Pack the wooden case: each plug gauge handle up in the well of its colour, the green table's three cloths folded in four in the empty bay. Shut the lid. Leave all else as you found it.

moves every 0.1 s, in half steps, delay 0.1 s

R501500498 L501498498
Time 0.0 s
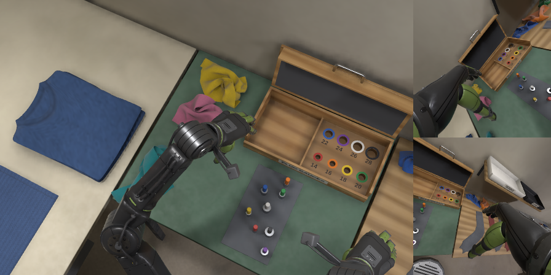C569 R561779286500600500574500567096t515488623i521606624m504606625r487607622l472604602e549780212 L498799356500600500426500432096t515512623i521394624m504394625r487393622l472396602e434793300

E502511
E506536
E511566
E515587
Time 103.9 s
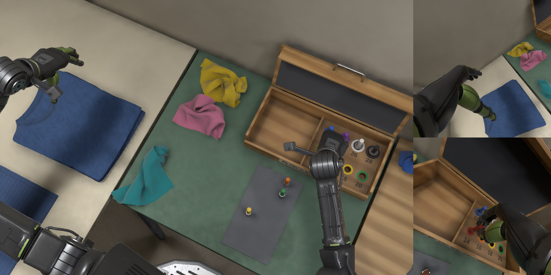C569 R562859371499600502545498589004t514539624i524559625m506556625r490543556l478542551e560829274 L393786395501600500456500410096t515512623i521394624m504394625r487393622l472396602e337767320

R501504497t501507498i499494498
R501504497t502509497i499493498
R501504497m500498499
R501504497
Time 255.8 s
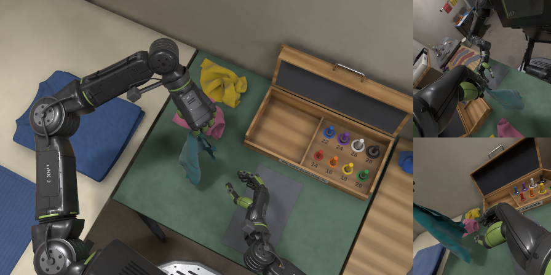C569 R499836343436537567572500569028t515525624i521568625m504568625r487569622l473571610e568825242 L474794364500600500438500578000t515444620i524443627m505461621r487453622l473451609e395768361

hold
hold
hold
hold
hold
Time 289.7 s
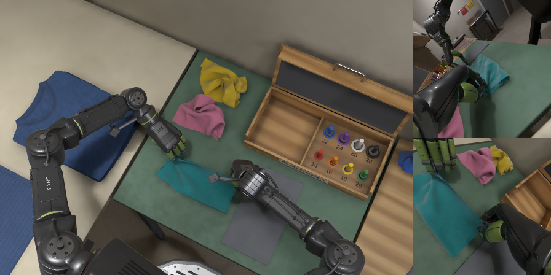C569 R498876351482595476503525597005t516540623i522560626m504560625r487560622l471562610e559806284 L451875374517597483431524568000t517449619i523438626m505454619r486436623l471438610e376808355

Rt500494501i499504500m500503500l501503499 Lt499511501i499497499m500494501r501498499l501495499
Lt499500500
Rt500502500i500499500m500499500 Li500502500
Li500501500l500499500
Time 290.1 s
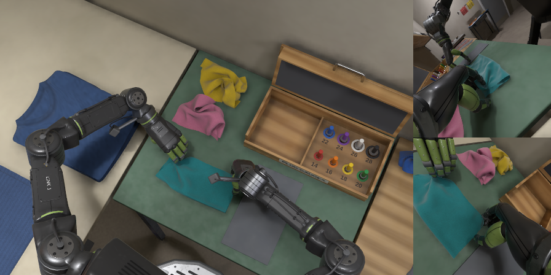C569 R498875351482595476503525597032t515523625i521570625m504570625r488569621l473571609e559806284 L451875374517597483431524568034t515480625i521430625m504432625r487431622l472430609e376808355

hold
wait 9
R504496499 L500498500
R509494499 L498496504499498498500
R516492501 L497496509
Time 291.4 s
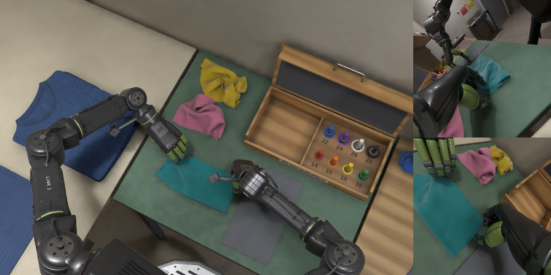C569 R498875351481595476503525597029t515525624i521569625m504569625r488569621l473571609e559805284 L451875375517597483431524568029t515476625i521431625m504431625r488431622l472428609e376808355

R518488502 L493498515500496500500
R518482502502498499500 L494496519
R517478500503494498500 L492494520500494500500
R513472501507490495500 L494490519500492500500
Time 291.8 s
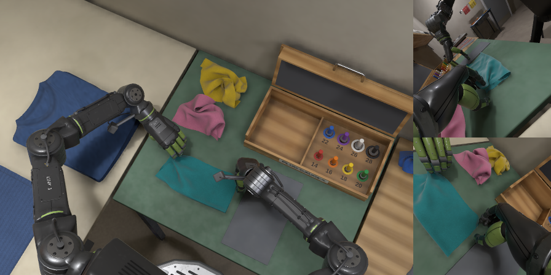C569 R501874351482595476503525597029t515525624i521569625m504569625r488569621l473571609e560804282 L450875378518597483429525566029t515476625i521431625m504431625r488431622l472428609e377808355

R507470500508488494500 L494486519500492500500
R501470497508486494500e506476501 L494480516502492499500
R499470498509484496500e508478497 L495478513500492500500
R495472496509482496500 L496476512501490502500
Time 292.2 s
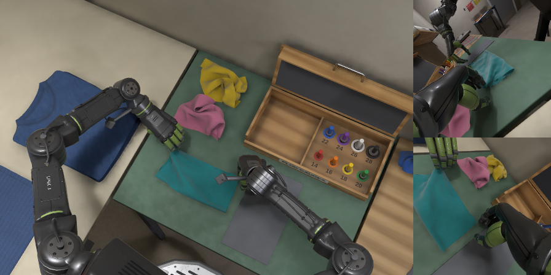C569 R504868352488597480495520598029t515525624i521569625m504569625r488569621l473571609e562800281 L448873383519597484426525562029t515476625i521431625m504431625r488431622l472428609e377808356

R491474494509482496500 L497474509501490502500
R489476495508482497500 L497474507501490502500
R487480495508480497500 L499472503500488500500e486482500
R487480495509480499500 L498472501500488500500
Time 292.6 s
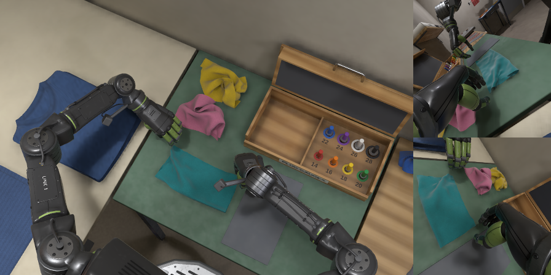C569 R503863352492599485483514598029t515525624i521569625m504569625r488569621l473571609e563797281 L447868385519597485422524557029t515476625i521431625m504431625r488431622l472428609e374805355

R488480493507480500500 L497472499501490502500
R488480493506480498500 L499470498501490502500
R487480495506480498500 L502470499501488502500
R487480495507480500500 L500472500501488502500
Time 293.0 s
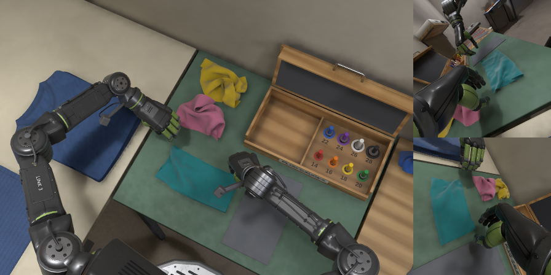C569 R500858352496599490467509594029t515525624i521569625m504569625r488569621l473571609e564796280 L447862386520597487416524549029t515476625i521431625m504431625r488431622l472428609e369801355

R489480495509480499500 L499472498501490502500
R489482495509482499500 L499470498501490502500
R488482493507482500500 L499472498501488502500
R488484493506482498500 L499474498501490502500
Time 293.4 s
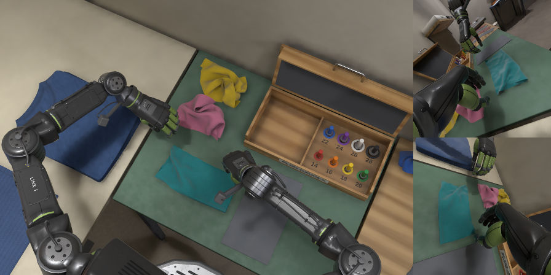C569 R497855351498600495454503588029t515525624i521569625m504569625r488569621l473571609e564794280 L447856387520598490412522542029t515476625i521431625m504431625r488431622l472428609e366798353

R491484494506484498500 L500476500500492500500
R492488496504488499500 L502482499500494500500
R498492497503492501500 L501488497500496500500
L501492497
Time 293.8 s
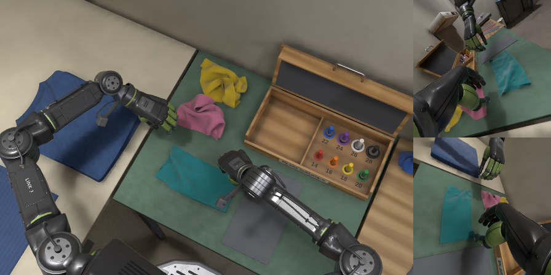C569 R495852351500600499443500583029t515525624i521569625m504569625r488569621l473571609e565793280 L446852387520598491409522536029t515476625i521431625m504431625r488431622l472428609e363796352

R501496497
hold
hold
R494502499500496500500t500494500i500506500m500506500r500506500l500506500e494494509
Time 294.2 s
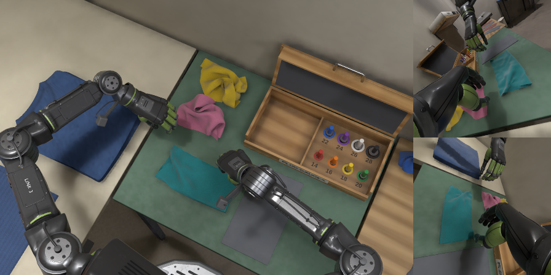C569 R494851351499600500442500582029t515525624i521569625m504569625r488569621l473571609e565793280 L446851387520598491409522536029t515476625i521431625m504431625r488431622l472428609e363796352

R487506499500494500500t500482500i500518500m500516500r500517500l500517500
R479508502500490500500t500483500m500516500r500517500
R472512502500486500500m500512500
R466516504503482501500l500503500
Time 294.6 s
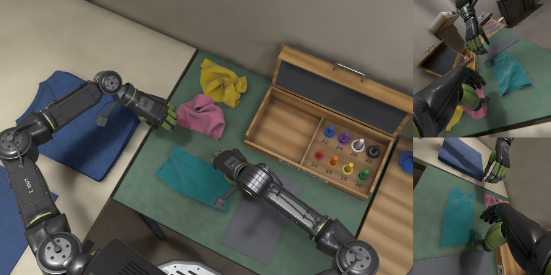C569 R491853352499600499437500578060t515509625i521585625m504584625r488585621l473587609e563793282 L446851387520598491409522536029t515476625i521431625m504431625r488431622l472428609e363796352

R465518505503478501500
R463520506500478500500
R462520504500480500500
R460518505501480502500
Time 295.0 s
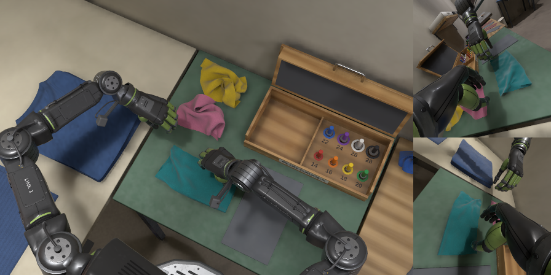C569 R483857353499600500426500567065t515507624i521587625m504587625r488587621l472589609e558796287 L446851387520598491409522536029t515476625i521431625m504431625r488431622l472428609e363796352

R462518504501478502500
R462520504502478499500
R465524505502480499500
R471530503501484502500
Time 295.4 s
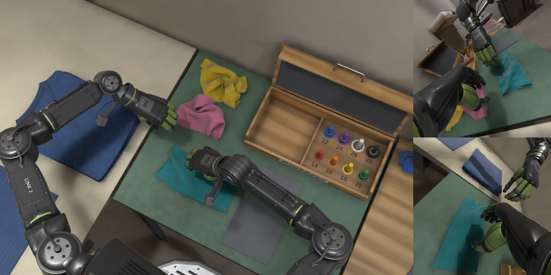C569 R475862355499600500417499556065t515507624i521587625m504587625r488587621l472589609e552800293 L446851387520598491409522536029t515476625i521431625m504431625r488431622l472428609e363796352

R478534500501488502500
R489534498500492500500e481518508
R496532498500496500500
R501524497
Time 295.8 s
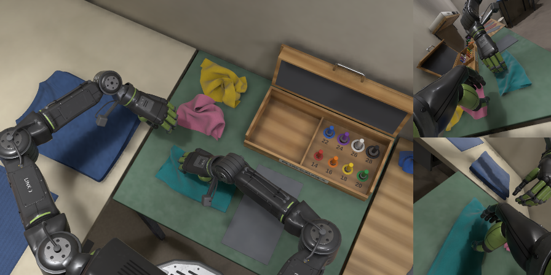C569 R470869356499600500412499547065t515507624i521587625m504587625r488587621l472589609e547804296 L446851387520598491409522536029t515476625i521431625m504431625r488431622l472428609e363796352

R501518497
hold
hold
R502498496
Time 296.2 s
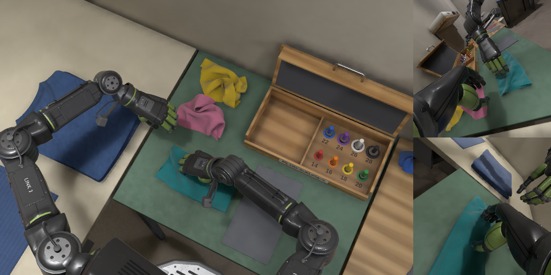C569 R470873356499600500411499547065t515507624i521587625m504587625r488587621l472589609e546807295 L446851387520598491409522536029t515476625i521431625m504431625r488431622l472428609e363796352

R502498496
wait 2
R501498497
R501500497
R501502497502498499500
R501506497
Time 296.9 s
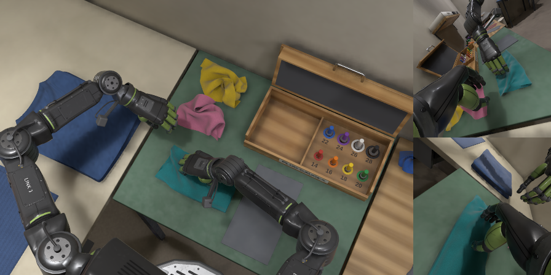C569 R470874356499600500411499546065t515507624i521587625m504587625r488587621l472589609e546807295 L446851387520598491409522536029t515476625i521431625m504431625r488431622l472428609e363796352

R501506497
R501506497
R501506497
R501508497
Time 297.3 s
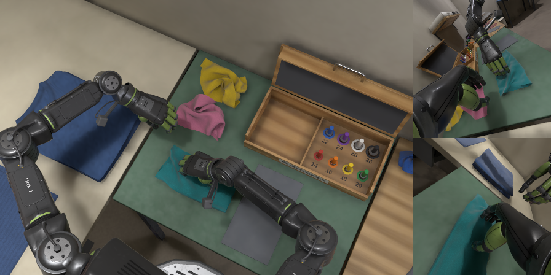C569 R470876356499600501411499546065t515507624i521587625m504587625r488587621l472589609e545808295 L446851387520598491409522536029t515476625i521431625m504431625r488431622l472428609e363796352

R501506497
R501506497
R501506497
R501508497
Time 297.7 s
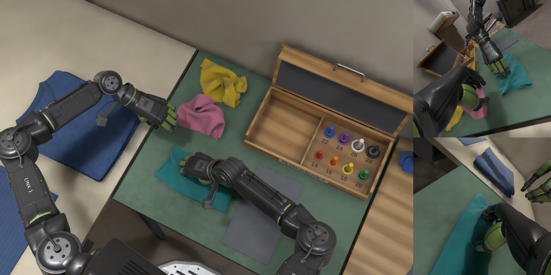C569 R470878356499600501411499546065t515507624i521587625m504587625r488587621l472589609e545809295 L446851387520598491409522536029t515476625i521431625m504431625r488431622l472428609e363796352

R501506497
R501504497
R501498497
Rt500501500
hold
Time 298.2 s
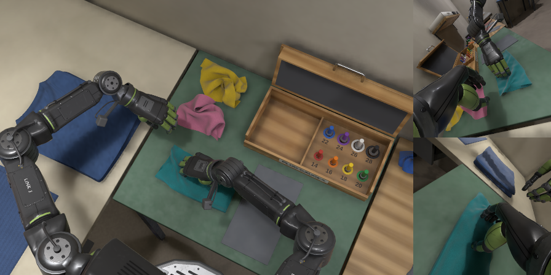C569 R470878356500600501411499546065t515506624i521587625m504587625r488587621l472589609e544810295 L446851387520598491409522536029t515476625i521431625m504431625r488431622l472428609e363796352

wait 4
R501502497
R501504497t500501500
R501506497
hold
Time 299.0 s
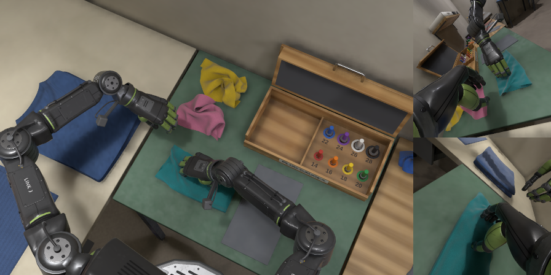C569 R470878356499600501411499546066t515506624i521587625m504587625r488587621l472589609e544810295 L446851387520598491409522536029t515476625i521431625m504431625r488431622l472428609e363796352

Rt500502500
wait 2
Rt500506500i500495500m500495500r500495500l500497500
R502504496
Ri500495500r500495500l500497500
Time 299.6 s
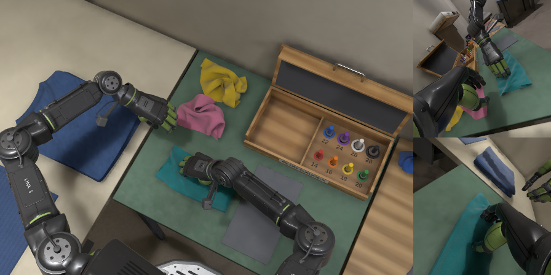C569 R470878356499600501411499546066t515506624i521587625m504586625r488587621l472589609e544810295 L446851387520598491409522536029t515476625i521431625m504431625r488431622l472428609e363796352

Rt500506500i500495500m500495500r500495500l500497500
Ri500495500m500495500r500495500l500496500
Rt500501500i500495500m500495500r500495500
Ri500495500m500495500r500495500l500497500
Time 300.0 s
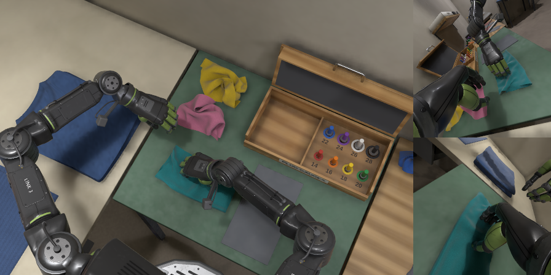C569 R470878356500600501411499546057t515508624i521580625m504580625r488579621l473583610e544810295 L446851387520598491409522536029t515476625i521431625m504431625r488431622l472428609e363796352

Ri500495500m500495500r500495500l500497500
Ri500495500m500495500r500495500l500497500
R502506496i500495500m500495500r499495500l500497500
Ri500495500m500495500r499495500l500497500
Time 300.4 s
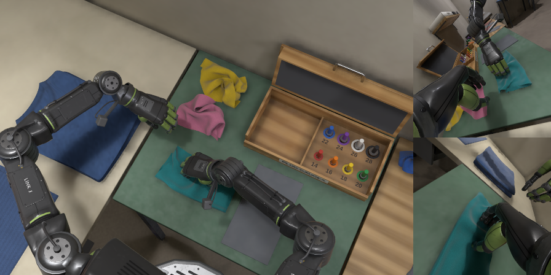C569 R470878356499600501411499546053t515507624i521575625m504575625r488573621l473579610e544810295 L446851387520598491409522536029t515476625i521431625m504431625r488431622l472428609e363796352

Ri500495500m500495500r500495500l500497500
Ri500495500m500495500r500495500l500497500
Ri500494500m500495500r500495500l500496500
Rm500495500r500495500l500496500
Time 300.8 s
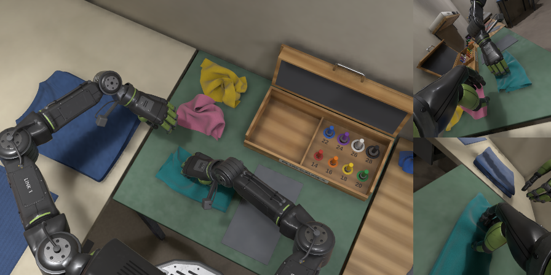C569 R469878356499600501411499546050t515506624i521573626m504569625r487567621l472575610e544810295 L446851387520598491409522536029t515476625i521431625m504431625r488431622l472428609e363796352

R504506495i500498499m500495500r500495500l500496500
Rm500495500r500495500l500496500
Rm500495500r500495500l500495500
Rm500495500r500495500l500495500
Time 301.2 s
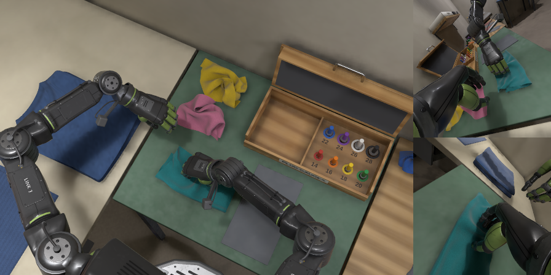C569 R469878356499600501411498546045t515507624i521571625m504563625r487561621l472571610e544810295 L446851387520598491409522536029t515476625i521431625m504431625r488431622l472428609e363796352

Ri500501500m500495500r500495500l500494500
Rm500495500r500495500l500494500
Rm500495500r500495500l500494500
Rm500495500r500495500l500494500
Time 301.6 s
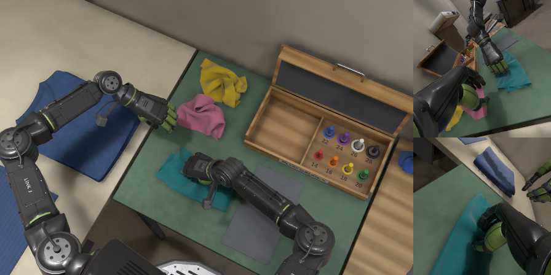C569 R470878356499600501411499546042t515508624i521571625m504558625r487555622l472564610e544810295 L446851387520598491409522536029t515476625i521431625m504431625r488431622l472428609e363796352

Rm500495500r500495500l500494500
Rm500495500r500495500l500494500
Rm500495500l501494500
Rm500495500l501494500
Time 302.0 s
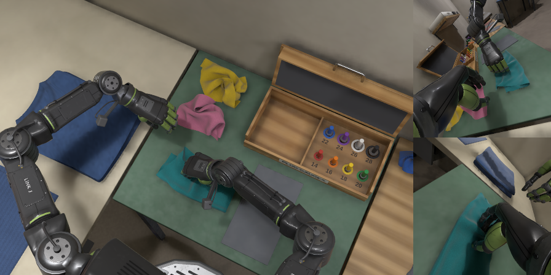C569 R469878356499600501411499546040t515507624i520571625m504553625r487550622l472557610e544810295 L446851387520598491409522536029t515476625i521431625m504431625r488431622l472428609e363796352

R504504495m500497500l501494499
Rt501522498i500494499m500498498r500509500l500505499
Rt502536494i500487497m500495496r500508500
Rt503546488i500481495m501491495l500506500
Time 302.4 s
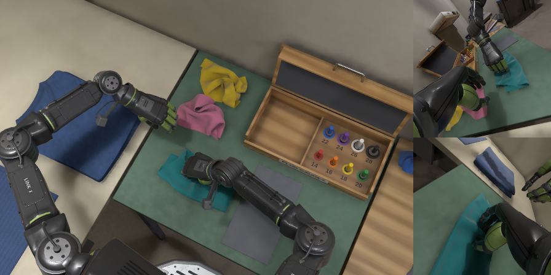C569 R470878356499600501411499546035t515509624i520570625m504548625r487548622l473550609e544810295 L446851387520598491409522536029t515476625i521431625m504431625r488431622l472428609e363796352

Rt503535488i500483495m501490496r500499500l500499500
Rt502520492i500488497r500495500l500495500
Ri500490498m500492497r500493500l500494500
Rt501517493i499489497r500494500l500495500
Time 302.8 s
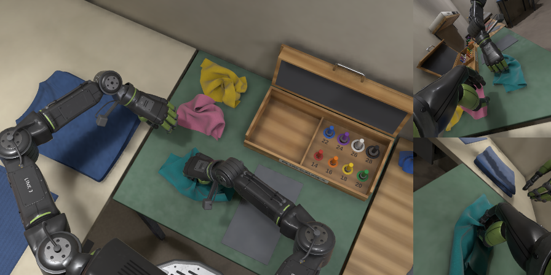C569 R470879356499600501411499546000t518542619i521555621m505544623r487554622l472555609e544810295 L446851387520598491409522536029t515476625i521431625m504431625r488431622l472428609e363796352

Rt501519492i499488496
Rt501520491i499487495
Ri499486495
Rt501520490
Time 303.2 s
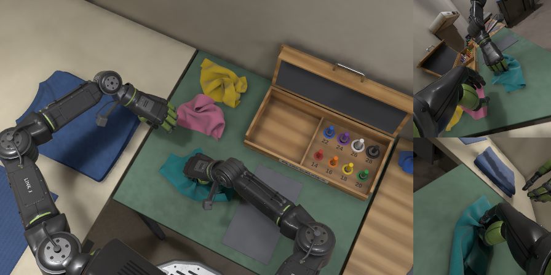C569 R470879356499600501411499546000t518542620i521555623m504543623r487547622l472549609e544810295 L446851387520598491409522536029t515476625i521431625m504431625r488431622l472428609e363796352

hold
Rt501521490i500485494
hold
Rt502522489
R501502497
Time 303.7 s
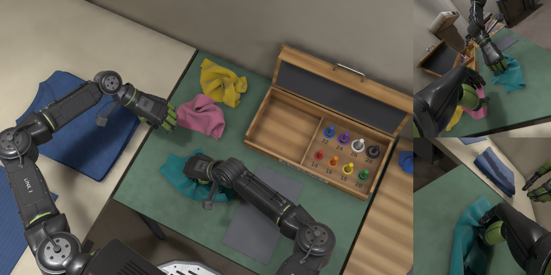C569 R470879356499600501411499546000t518542621i520555624m504543623r487547622l472549609e544810295 L446851387520598491409522536029t515476625i521431625m504431625r488431622l472428609e363796352

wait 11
Rt500517492i499489495m501499498r500504501l499503501
Rt498497501i500506501m499516503r498519503l496514503
Rt497471504i500522502m499538503r497536502l498531502
Rt497464504i500528502m500542502r498538500l502531500
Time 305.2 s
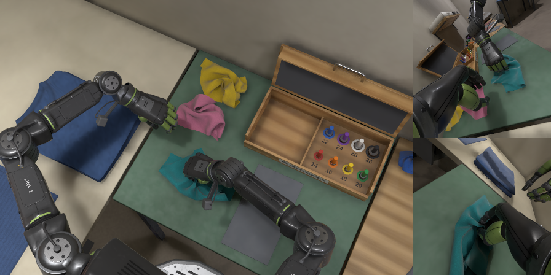C569 R470879356499600501411499546000t518542621i520555624m504546624r487552623l471553610e544810295 L446851387520598491409522536029t515476625i521431625m504431625r488431622l472428609e363796352

Rt498466502i500530501m502538499r501526497l503525498
Rt499476499i501528498m502526497r503512497
R502506496499500498500t500482498i501520497r503503498l501506498
Rt500486499i500504500m500500501l501504499
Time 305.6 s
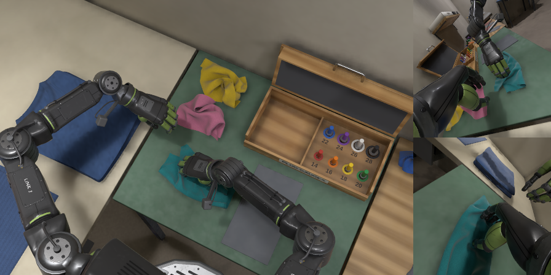C569 R469878356499600501411499546059t515512624i520584626m504588625r486588622l472586610e544810295 L446851387520598491409522536029t515476625i521431625m504431625r488431622l472428609e363796352

Rt501490499i500494501m499494502
Rt501506501i500491502m499497502r500498500l501500500
Rt501522501i500489501m499495501l500499500
Rt501535498i500485500m500492500
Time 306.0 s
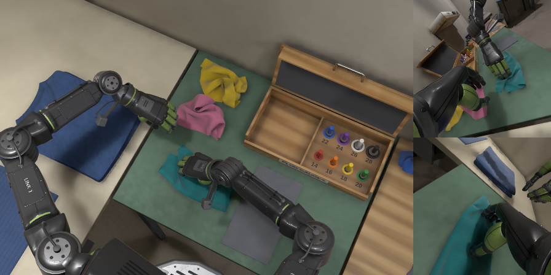C569 R469879356500600501411499546081t515497623i521592625m504594625r488590621l472591609e544810295 L446851387520598491409522536029t515476625i521431625m504431625r488431622l472428609e363796352

Rt502535496i499485500m500491500
R501504497t502526496i500488499m500491500r500494500l500495500
Rt501509498i500490498m500490499r500488500l500488500
Rt499498501i500491499m500491500r500486500l500487500
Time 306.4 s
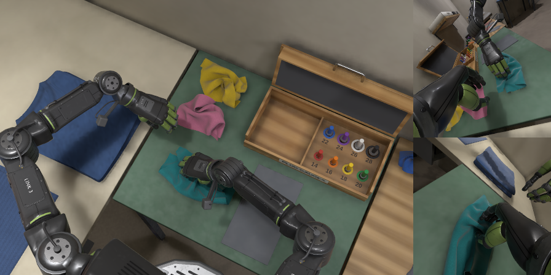C569 R469878356499600501411499546033t517533621i521578626m504585625r488587621l472588609e544810295 L446851387520598491409522536029t515476625i521431625m504431625r488431622l472428609e363796352

Rt499494502i500495500r500489500l500490500
Rt499494502r500493500l500494500
Rt499495501m500498500r500496500l500496500
R502502496t499496501i500499500m500498500r500497500l500497500
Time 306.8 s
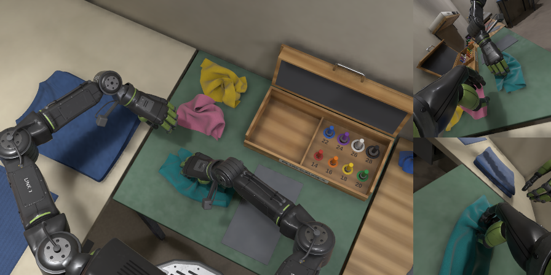C569 R469878356499600501411499546029t516530623i521572625m504576625r488572621l472574609e544810295 L446851387520598491409522536029t515476625i521431625m504431625r488431622l472428609e363796352

hold
Rt500497501
Rt500497501r500499500l500499500
hold
Rt500497501
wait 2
Rl500499500
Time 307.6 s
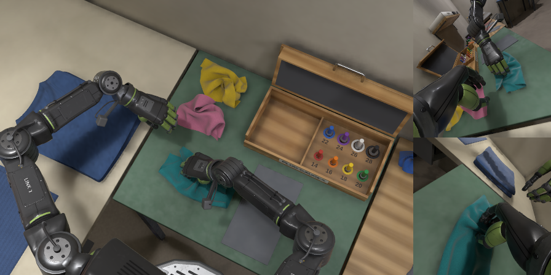C569 R469878356499600501411499546030t515528624i521572625m504575625r488568621l472570609e544810295 L446851387520598491409522536029t515476625i521431625m504431625r488431622l472428609e363796352

hold
hold
hold
hold
Rr500499500
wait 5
Rt500494501i500502501m500502501r500503501l500502501
Rt500483502i500512501m500511501r499514502l500511501
Rt500472502i500522501m500520501r500526501l499521499
Rt500470500i500525500m500520500l499523497
Rt500472498i500517499m500515499r500516499l501515496
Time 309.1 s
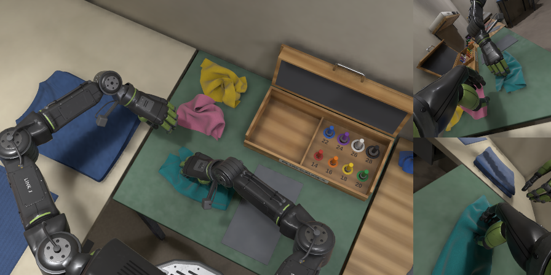C569 R469878356499600501411499546050t515518625i521582626m504584626r487581623l472581610e544810295 L446851387520598491409522536029t515476625i521431625m504431625r488431622l472428609e363796352

Rt500479496i500507499m500507499r500509499
Rt501485496l501504498
Rt501489497m500505500r500503499l500502500
Rl500501500
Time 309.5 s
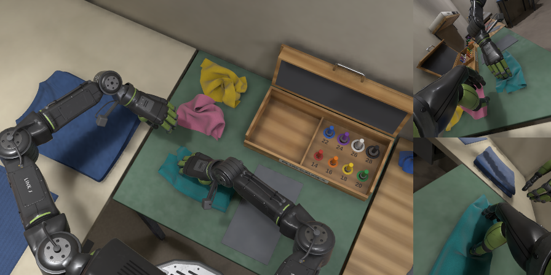C569 R470878356499600501411499546088t515494624i521598626m504596625r487598622l472596606e544810295 L446851387520598491409522536029t515476625i521431625m504431625r488431622l472428609e363796352

Rm500506500l500501500
Rt499505502
R501500497t499509502l500502499
hold
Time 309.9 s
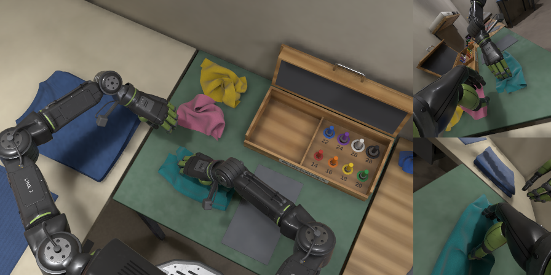C569 R470879356499600501411499546096t516486622i521599625m504599625r487599622l472598606e544810295 L447851387520598491409522536029t515476625i521431625m504431625r488431622l472428609e363796352

Rt500506501
Rt500504501
Rt500504501
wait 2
Rm499501501
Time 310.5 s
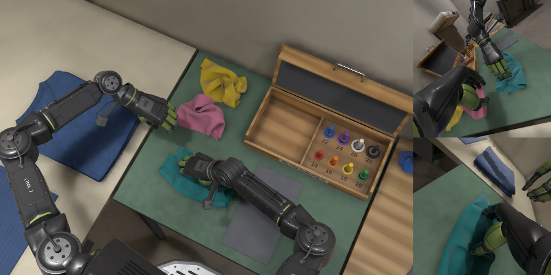C569 R470878356500600501411499546090t515495624i521599625m504600625r487599622l472598606e544810295 L446851387520598491409522536029t515476625i521431625m504431625r488431622l472428609e363796352

Rt500503501
R501498497m499500501
R501500497
Rt501502501
hold
R501500497m500502499r500496500l500498501
Rt500505501i500497501m501500500
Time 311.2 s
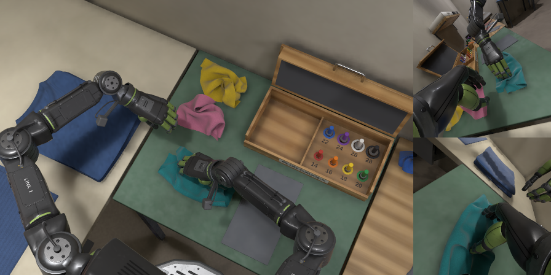C569 R470878356500600501411499546088t515496625i521599625m503599626r487599621l472598606e544810295 L446851387520598491409522536029t515476625i521431625m504431625r488431622l472428609e363796352

Rt500510501i500494501m501498500r500496500l500498501
Rt501516501i500492501m500496500
Rm500496500
Rt501510500r500499500l500499501
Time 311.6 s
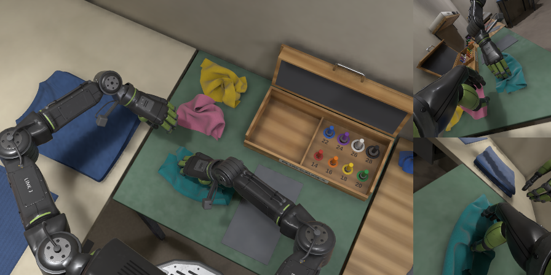C569 R470878356500600501411500546077t515503626i521592626m504598626r487595621l472596607e544810295 L446851387520598491409522536029t515476625i521431625m504431625r488431622l472428609e363796352

Rt500504500m500498500r500497500l500498501
R499500498t500500499l500497501
Rt500498499i500501499r500497500
Rt500497499r500498500l500498501
